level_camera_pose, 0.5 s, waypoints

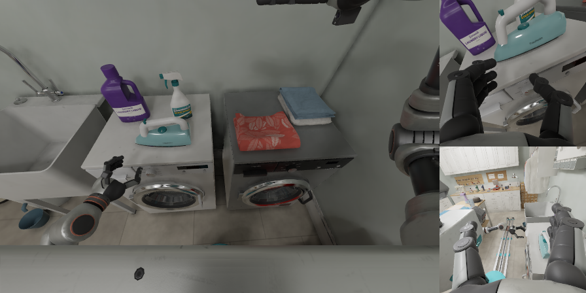R 93 20 304, -98 7 -16, -16 3 99, 126, tips 0 -75 145, 23 74 147, 0 74 147, -23 74 147. L -356 503 291, 9 30 95, 89 41 -22, 58, tips 0 39 145, 23 -36 146, 0 -36 146, -23 -36 146. Base. Head 0 52. Camera 1429, 0 79 61, 100 0 0
R523505326402507484484503599126t500500500i500500500m500500500r500500500 L411626323509530595589541478058t500500500i500500500m500500500r500500500 B500500500 E500500

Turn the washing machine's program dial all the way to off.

L416663316493500600557582504061t500501500i500498500m500498500r500498500
